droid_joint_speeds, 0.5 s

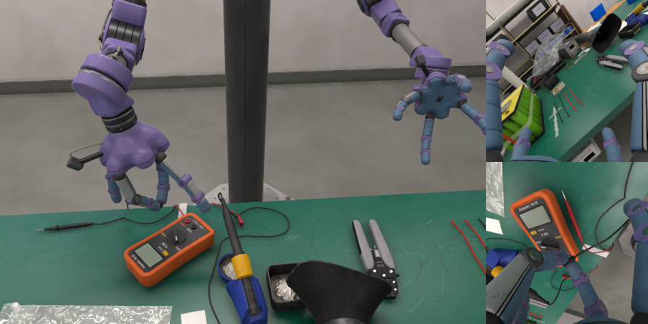R joints 27 21 80 75 -122 -99, 659 -369 107, 17 21 -96, -77 63 0, 1, tips 0 -10 177, 115 0 177, 0 11 178, -116 0 177. L joints -14 31 98 132 -27 7, 626 316 156, 89 -46 -7, -45 -88 13, 195, tips 0 110 179, 110 0 179, 0 -110 179, -110 0 179. Camera 1329 -363 723, -76 20 -62, 25 97 0

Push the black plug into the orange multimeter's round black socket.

[0.19, -0.15, -0.25, 0.03, -0.19, -0.60, 1.00, 0.000, 0.000, 0.000, 0.000, 0.000, 0.000, 0.000, 0.000, 0.000, 0.000, 0.000, 0.000, 0.00, 0.00, 0.00, 0.00, 0.00, 0.00, 0.00, 0.000, 0.000, 0.000, 0.000, 0.000, 0.000, 0.000, 0.000, 0.000, 0.000, 0.000, 0.000]
